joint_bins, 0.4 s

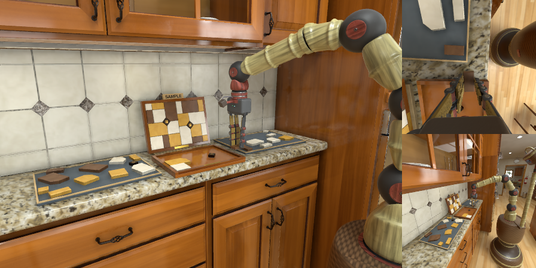R joints 5 2 25 83 0 69 101, 585 -52 66, 1 -1 -100, -96 29 -1, 26. Torso joints 28. Base. Camera 39 847 351, 62 -75 -23, -77 -63 -2

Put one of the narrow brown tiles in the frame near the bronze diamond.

104 125 129 132 128 125 159 41 128 128 128 128
